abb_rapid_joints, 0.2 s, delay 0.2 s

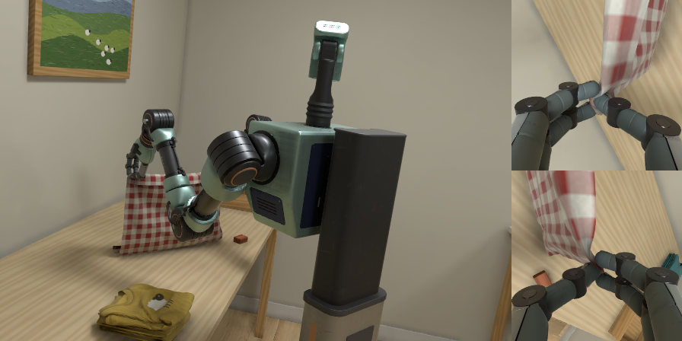R joints 37 -12 112 -7 -112 0, 615 -169 291, 59 9 -80, 81 -5 59, 0, tips 0 -6 142, 12 6 145, -12 6 144. L joints 39 -11 108 -10 -111 -5, 631 183 292, 58 -2 -81, -81 4 -58, 0, tips 0 6 143, 12 -6 144, -12 -7 144. Torso joints 711. Base. Camera -729 905 646, 72 -66 -19, -65 -75 12
T_ROB_R: MoveAbsJ [37.1,-11.7,111.7,-7.0,-112.3,0.2], vmax, fine, tool0;
T_ROB_R: g_MoveTo 0.0;
T_ROB_R: Set_thumb [0.0,-5.9,142.3];
T_ROB_R: Set_index [11.5,6.5,144.8];
T_ROB_R: Set_middle [-11.5,6.0,144.3];
T_ROB_L: MoveAbsJ [39.3,-11.1,107.6,-10.5,-110.7,-5.3], vmax, fine, tool0;
T_ROB_L: g_MoveTo 0.0;
T_ROB_L: Set_thumb [0.0,5.8,142.5];
T_ROB_L: Set_index [11.5,-5.5,143.9];
T_ROB_L: Set_middle [-11.5,-6.8,144.0];
Set_torso [711.5];
Set_base [0.0,0.0,0.0];

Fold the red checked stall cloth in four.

T_ROB_R: MoveAbsJ [36.4,-11.7,112.4,-6.7,-112.5,-0.2], vmax, fine, tool0;
T_ROB_R: Set_thumb [0.0,11.9,131.8];
T_ROB_R: Set_index [11.5,-8.6,137.4];
T_ROB_R: Set_middle [-11.5,-8.7,137.2];
T_ROB_L: MoveAbsJ [38.5,-11.2,108.3,-10.4,-110.7,-5.6], vmax, fine, tool0;
T_ROB_L: g_MoveTo 0.2;
T_ROB_L: Set_thumb [0.0,-12.3,131.6];
T_ROB_L: Set_index [11.5,8.4,137.0];
T_ROB_L: Set_middle [-11.5,6.9,137.8];
Set_base [0.1,0.0,0.0];
